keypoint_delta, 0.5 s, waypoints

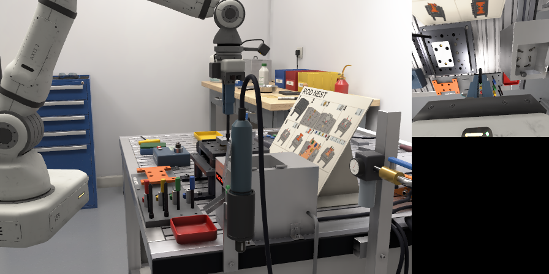R 54 151 1031, -1 100 0, 25 0 -97, 7. Camera 1190, 0 21 98, 100 1 0

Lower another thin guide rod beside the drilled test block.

R575513587502500494498500508
